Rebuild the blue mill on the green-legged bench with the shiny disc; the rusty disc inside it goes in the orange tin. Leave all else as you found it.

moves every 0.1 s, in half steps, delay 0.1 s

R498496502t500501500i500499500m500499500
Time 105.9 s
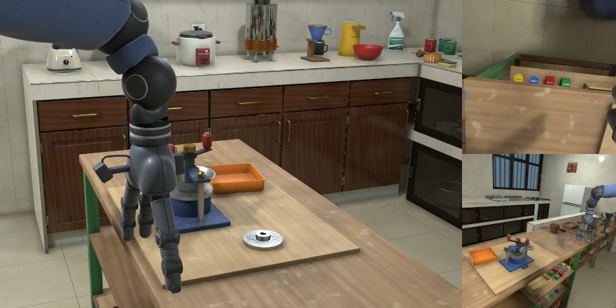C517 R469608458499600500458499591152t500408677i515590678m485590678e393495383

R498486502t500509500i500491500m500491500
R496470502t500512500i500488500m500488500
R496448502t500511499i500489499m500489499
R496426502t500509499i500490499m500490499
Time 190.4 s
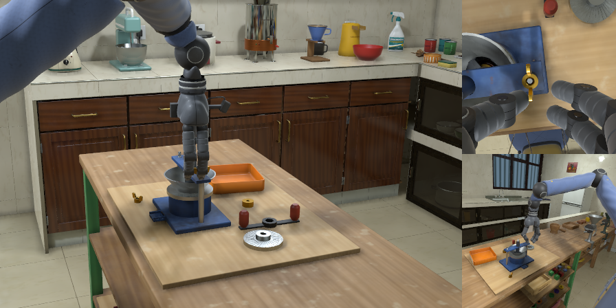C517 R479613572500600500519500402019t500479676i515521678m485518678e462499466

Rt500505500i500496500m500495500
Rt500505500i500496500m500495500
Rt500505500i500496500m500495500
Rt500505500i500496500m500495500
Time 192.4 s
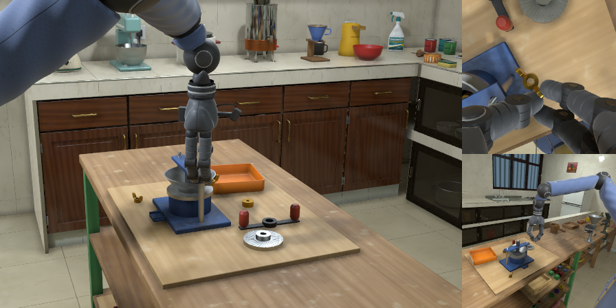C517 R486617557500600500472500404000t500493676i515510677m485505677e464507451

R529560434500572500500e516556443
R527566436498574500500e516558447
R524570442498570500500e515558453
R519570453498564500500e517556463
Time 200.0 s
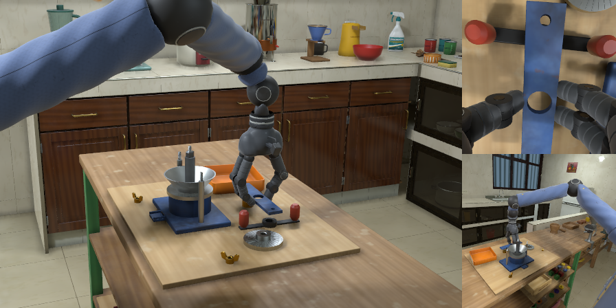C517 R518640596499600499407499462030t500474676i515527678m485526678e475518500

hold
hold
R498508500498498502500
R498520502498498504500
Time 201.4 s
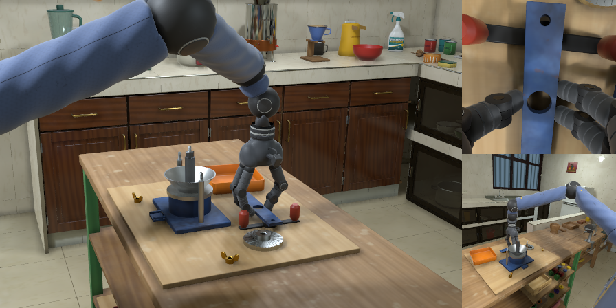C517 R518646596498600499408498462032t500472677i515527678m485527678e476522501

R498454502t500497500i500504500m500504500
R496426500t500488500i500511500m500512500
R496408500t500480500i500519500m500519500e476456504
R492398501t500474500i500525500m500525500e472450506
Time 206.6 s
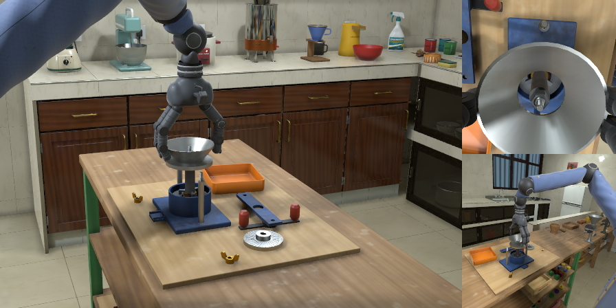C517 R476603595500600499407500462110t500431677i515563678m485565679e457490488

R499440486
R502464468
R504488440
R504506418
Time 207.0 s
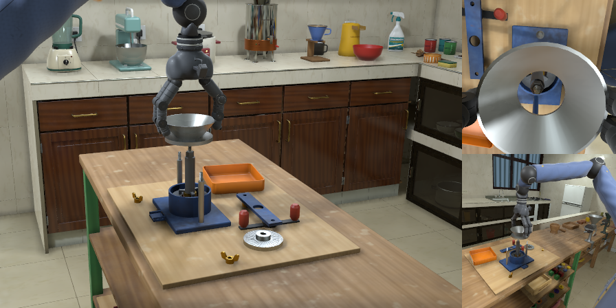C517 R476593590500600499407499463110t500431677i515563678m485565679e454487480

R503522406e504516416
R503534406e506520416
R502546414e511528423
R504556420e515536429
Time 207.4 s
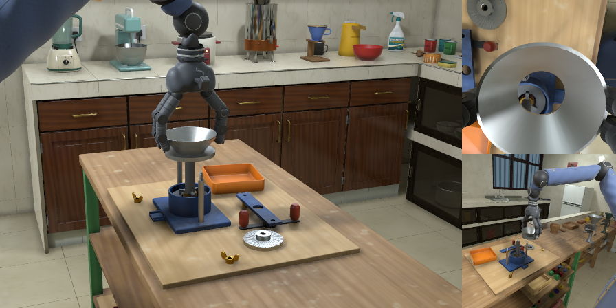C517 R478599569500600500407500463110t500431677i515563678m485565679e455491460

R503564426e516542437
R503572432e518546443
R502580444e523548456
R499586456e526550468
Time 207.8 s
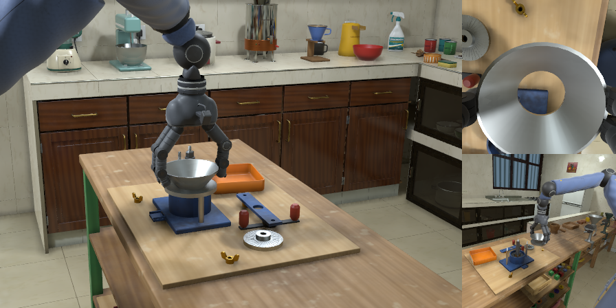C517 R479615552500600499407499462110t500431677i515563678m485565679e459501448

R498588470e527550480
R499578482e527544492
R499558490e524538496
R496534498e523538494
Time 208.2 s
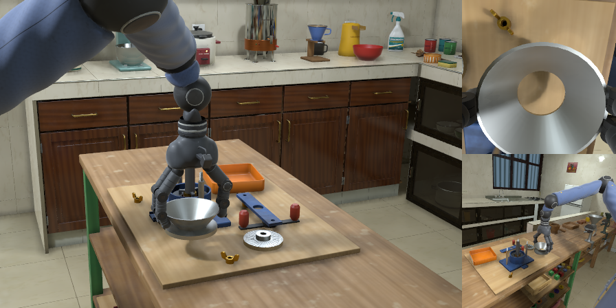C517 R480634546499600499407499462110t500431677i515563678m485565679e464510445

R496514500e515530493
hold
hold
hold
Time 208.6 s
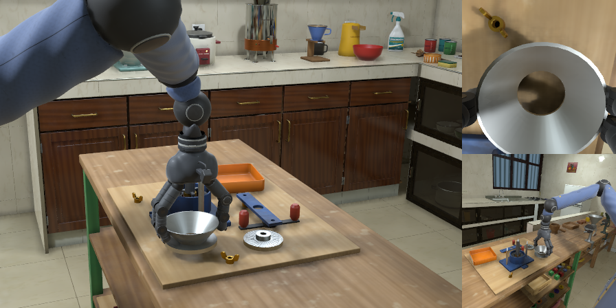C517 R480638546499600499407499462110t500431677i515563678m485565679e466513445

hold
hold
R498508502
R498520502
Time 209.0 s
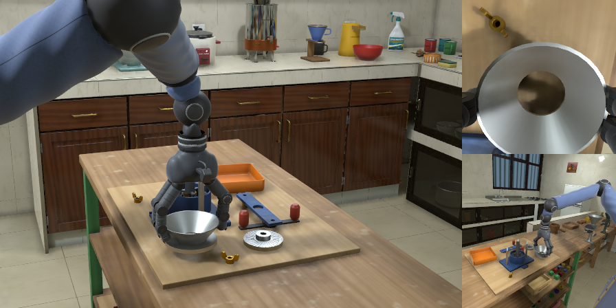C517 R480638546500600499407499462110t500431677i515563678m485565679e466513445

R498524502
R498518502
R498508500
hold
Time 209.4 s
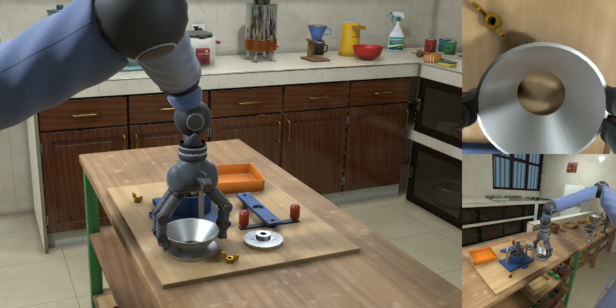C517 R480643546500600499407499462110t500432676i515563678m485565679e468516446

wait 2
Rt500509501i500491501m500495500
R498498502t500503500i500497500m500498500
Rt500499500i500501500m500501500
Rt500498500i500502500m500502500
Rt500497500i500503500m500504500
R496494500t500496500i500503500m500504500
R496476500t500487500i500514500m500513500
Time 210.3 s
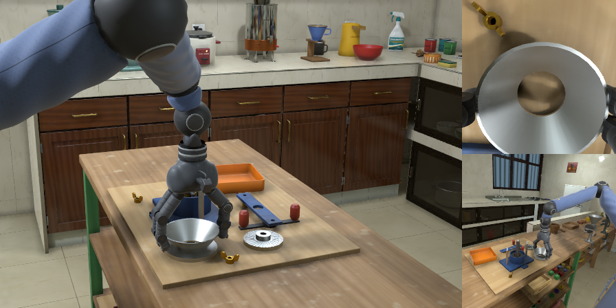C517 R480643546500600499407499462117t500428676i515567678m485568678e468516446

R498456502t500485500i500518500m500515500
R498434504i500514500e481472491
R498422506m500506499e475462490
R496418524e479462509
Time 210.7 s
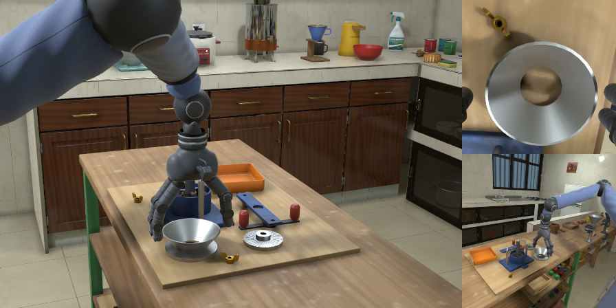C517 R480632546500600500407500462148t500413676i515584678m485583678e463510444

R495420546500500500500t500501501m500501500e486462531
R493430566e492462554
R493436578t500501500e493464566
R492444582e497470572
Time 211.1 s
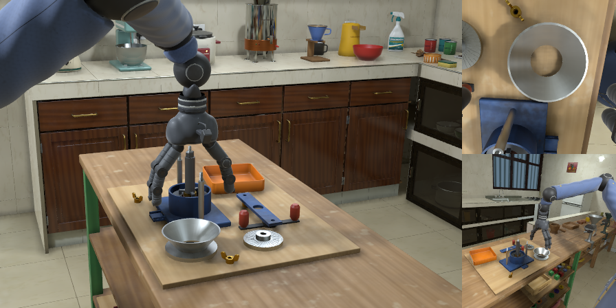C517 R479616557500600500407500463148t500413677i515584678m485585678e461500455

R492448586e497472576
R492454588
R490458588
R492460588
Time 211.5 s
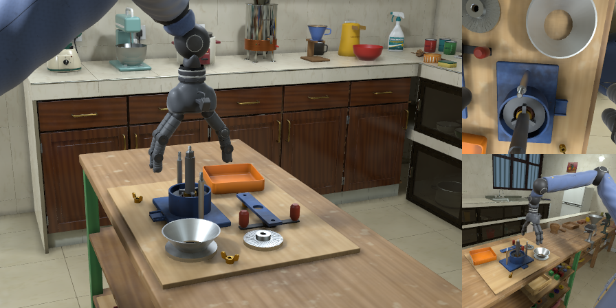C517 R478606574500600499407499463148t500414676i515584678m485584678e460495468

R492464584e490482580
R493472570
R492478552500500498500
R496490526
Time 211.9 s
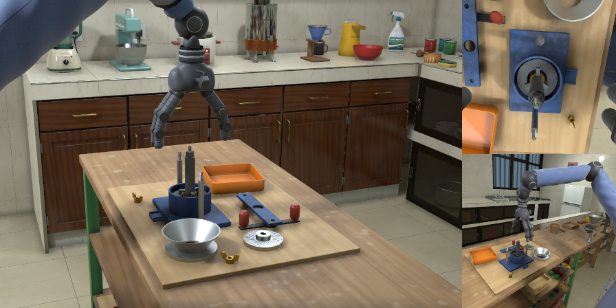C517 R477599593500600499407499463148t500414676i515584678m485584678e457491487

R497496508
hold
hold
R496504502t500505500i500495500m500496500
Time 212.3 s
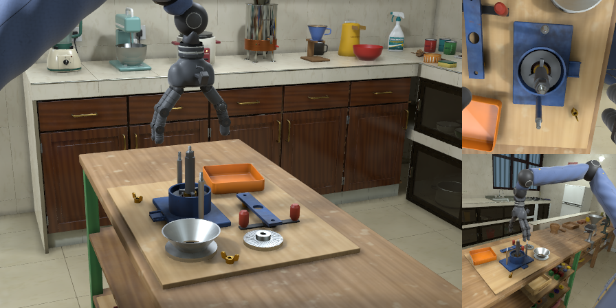C517 R477598595500600499407500463148t500414676i515584678m485584678e457491488

R496512502t500512500i500487500m500488500
R498516502t500512500
R498516500t500509500i500488500m500489500
R498516500t500506500i500488500m500489500
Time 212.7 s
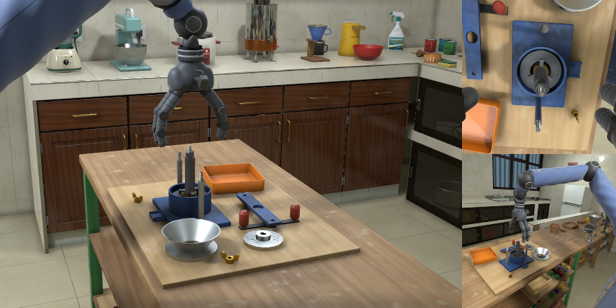C517 R476601595500600499407500463125t500425677i515572678m485573678e459493488

R496518502t500504500i500487500m500489500
R496522502t500505500i500488500m500489500
R498524502t500507500i500488500m500489500
R498526500t500509500i500488500m500489500
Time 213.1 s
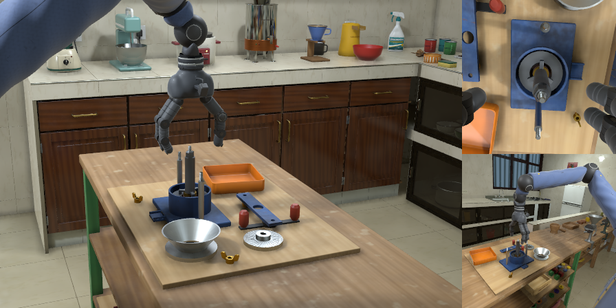C517 R476606595500600499407500463105t500431677i515558678m485561678e461495489

R496526500t500509500i500488500m500489500
R496522502t500509500i500488500m500488500
R498516502t500509500i500488500m500488500e506508502
R498512502t500509500i500488500m500488500
